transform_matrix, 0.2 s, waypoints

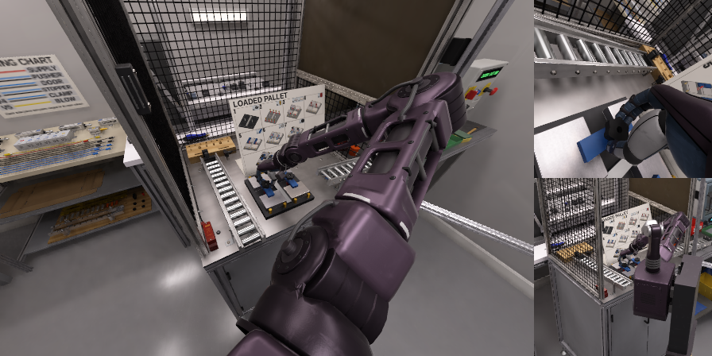R 319 -468 64, 0 0 -100, 100 -7 0, 27, tips 12 20 104, 19 60 105, 6 59 105, -8 35 47, -18 35 42. Base. Head -60 43. Camera 91 -76 515, 36 -63 -68, -87 -50 0
matrix: 0.073 0.997 -0.004 0.319 0.997 -0.073 0.000 -0.468 0.000 -0.004 -1.000 0.064; gripper: 0.027; thumb: 0.012 0.020 0.104; index: 0.019 0.060 0.105; middle: 0.006 0.059 0.105; ring: -0.008 0.035 0.047; little: -0.018 0.035 0.042
base: 0.000 0.000 0.000
head: -1.050 0.751

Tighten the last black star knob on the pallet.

matrix: 0.241 0.970 -0.004 0.320 0.970 -0.241 -0.002 -0.466 -0.003 -0.003 -1.000 0.065; gripper: 0.012; thumb: 0.019 0.055 0.087; index: 0.018 0.042 0.100; middle: 0.005 0.041 0.097; ring: -0.009 0.035 0.047
